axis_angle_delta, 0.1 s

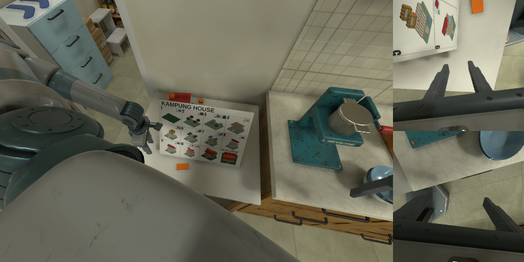R 442 -359 311, 0 0 -100, 0 -100 0, 128. L 268 423 93, 0 0 -100, -81 -58 0, 48. Base. Head 34 58. Camera 109 39 800, 44 30 -85, 56 -83 0

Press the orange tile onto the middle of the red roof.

right position: 0.1 0.0 0.0; rotation: 0.95 0.30 -0.05 0.1
left position: 1.4 -7.4 -1.5; rotation: -0.05 0.00 1.00 1.0
base: 0.0 0.0 0.0
